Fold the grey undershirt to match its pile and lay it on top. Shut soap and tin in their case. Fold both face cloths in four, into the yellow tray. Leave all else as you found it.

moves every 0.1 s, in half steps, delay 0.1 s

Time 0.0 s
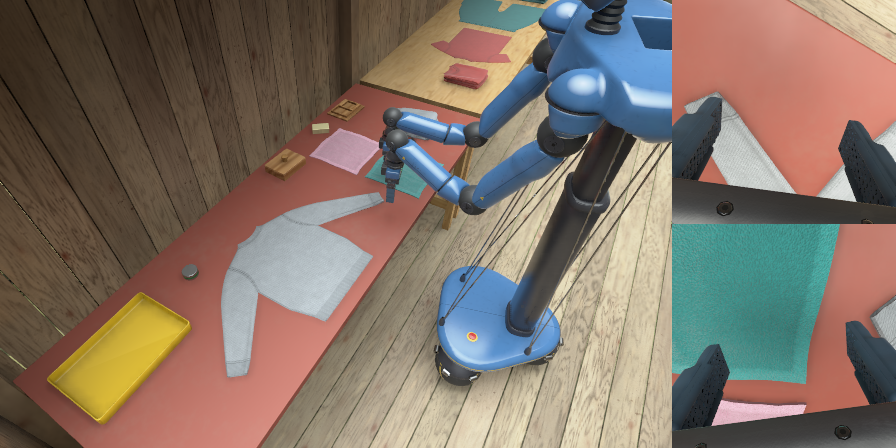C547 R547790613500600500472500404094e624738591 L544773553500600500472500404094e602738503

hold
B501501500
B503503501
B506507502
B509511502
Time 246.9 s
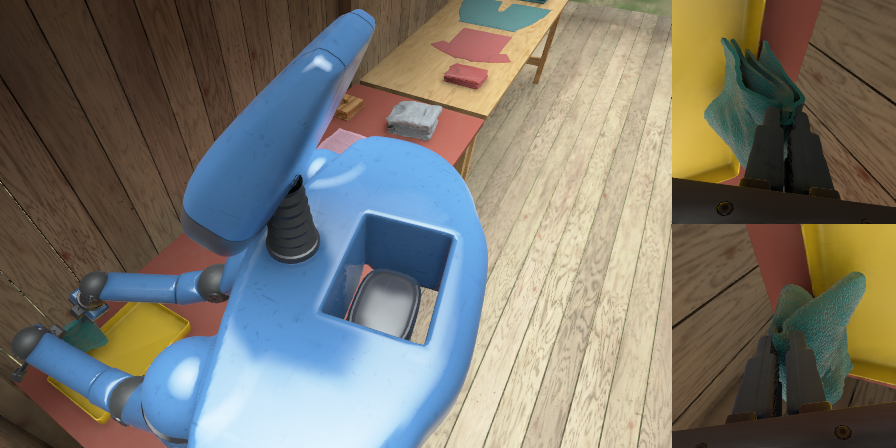C547 R304769425444582512567554450011e416719415 L292769405464581546427445540009e385721343

hold
hold
hold
hold
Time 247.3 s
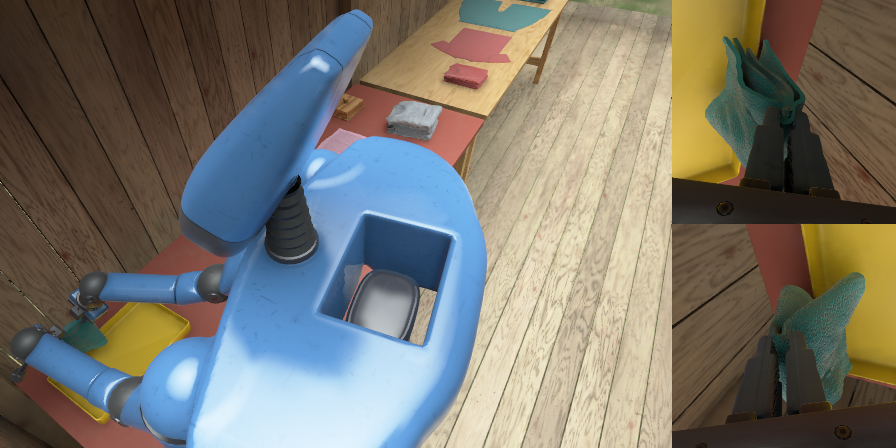C547 R303769424444582513568554450011e416719415 L291769404464581546427445540009e385721343

hold
hold
hold
R497500497503500501500 L497500497501500502500
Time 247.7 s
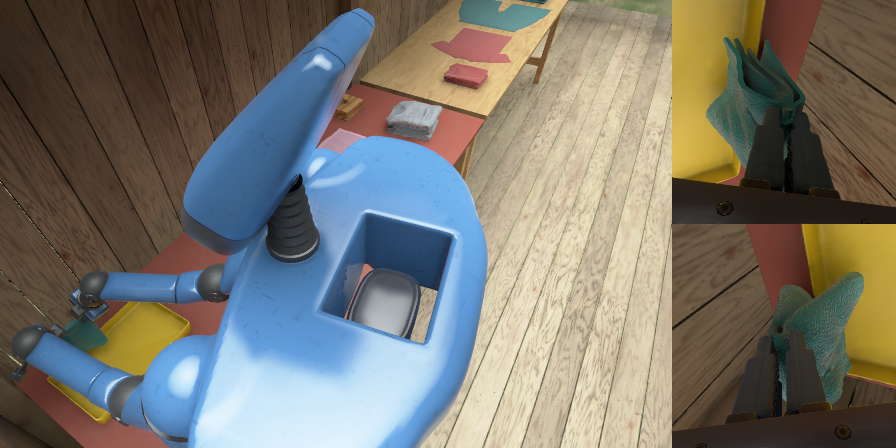C547 R303769424444582512567554450011e416719415 L292769405464581546427445540009e385721343

R492500497505500502500 L492500497500498504500
R488500496508502503500 L488500496499496509500
R486500497510502504500 L485500495500496511500
R485500495511502506500 L481500495501496513500
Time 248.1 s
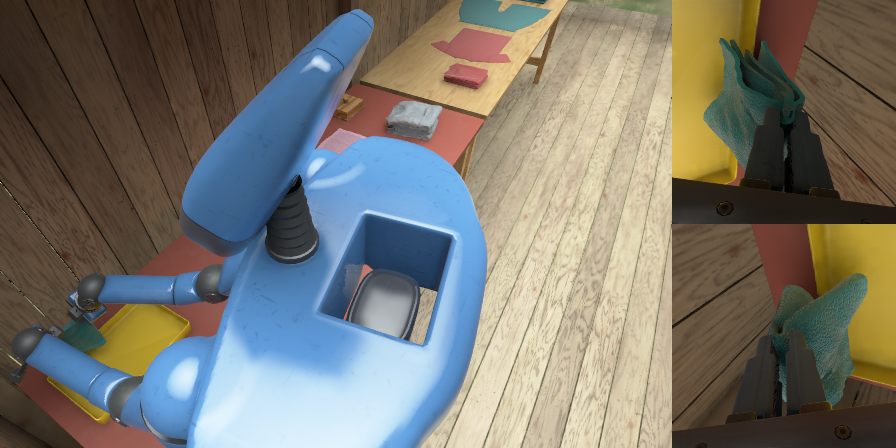C547 R301769424443581515566557451011e415717414 L290769404461580545428443540009e385721343

R483498494511502506500 L481500495501496513500
R483500494511502506500 L483500494500496511500
R485500495510502504500 L483500494500496511500
R488498496509502505500 L486500497500496511500
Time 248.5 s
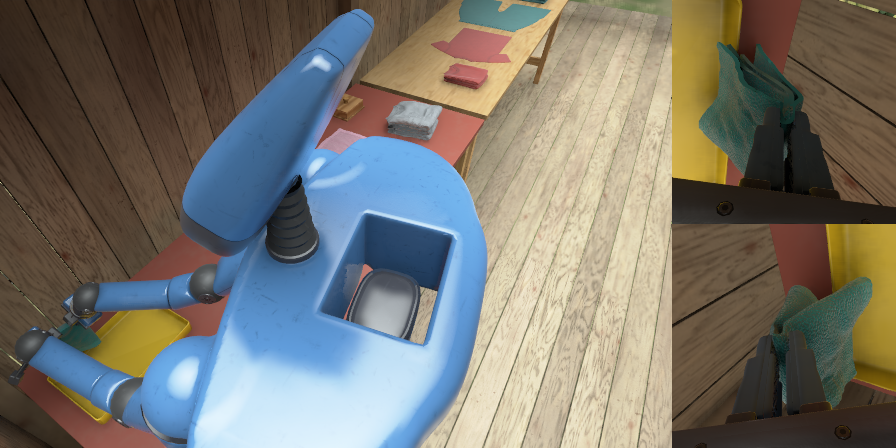C547 R298770423440576523563563455011e412714411 L286769403453577544432437538009e385722342

R492498497506502504500 L490500497501498508500
hold
hold
L500500500
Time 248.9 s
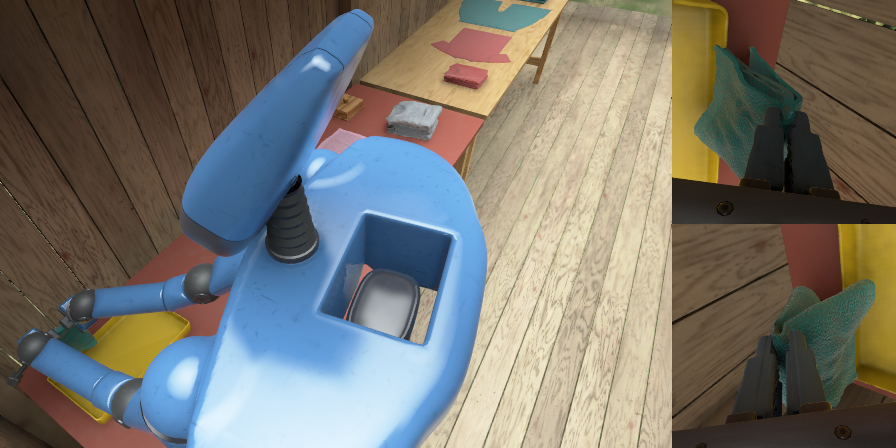C547 R296769422438574527561567457011e411711410 L283769402449574544435433536009e386722342

hold
hold
hold
hold
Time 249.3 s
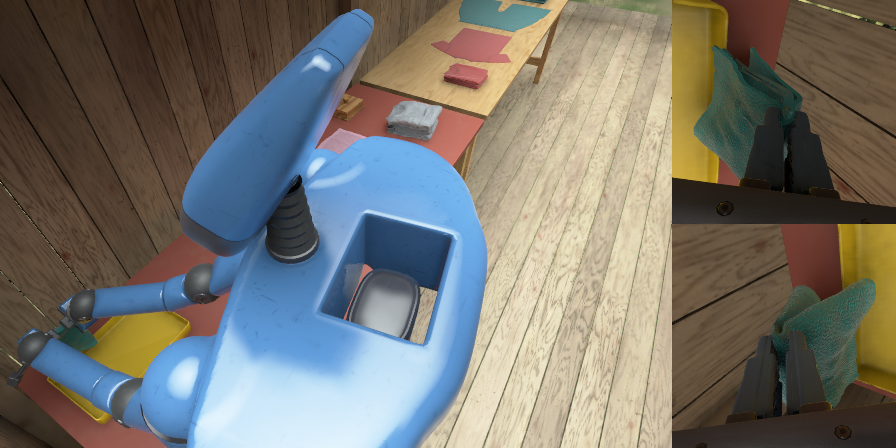C547 R296770422438574527561567457011e411711410 L283770402449574544435433536009e385722342

L501498497
hold
R500500500502500499500
hold
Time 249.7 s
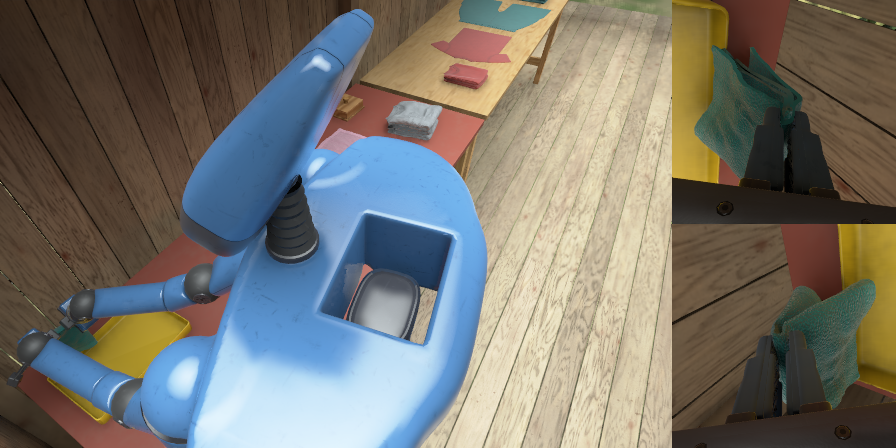C547 R296770422438574527561567457011e411712410 L284770402449574544435434536009e386722342

hold
hold
hold
R503504501 L500502500
R503516501e503520501 L500516500e502520499
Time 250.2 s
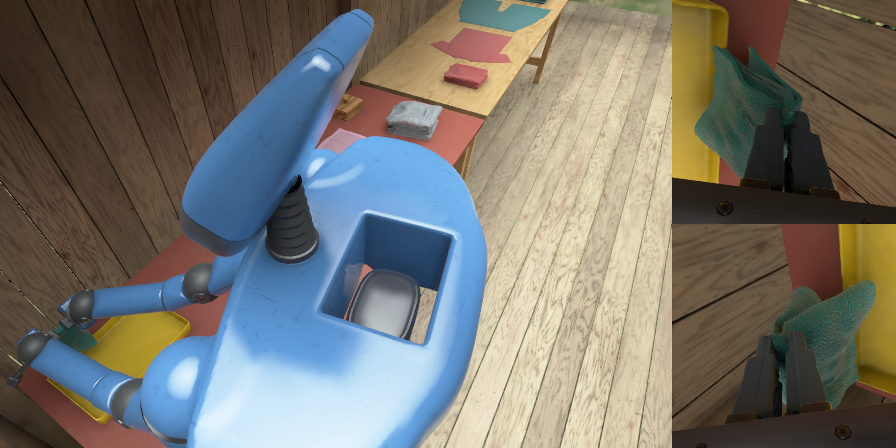C547 R296770422438574527561567458011e410711409 L283770402449574544435433536009e386722342

R500532500e502538499 L500532500e502538499
R500542500e500546500 L499542498e502548499
R498540501e500544500 L499540498e502544499
R500530500e500534500 L500530500e502534499
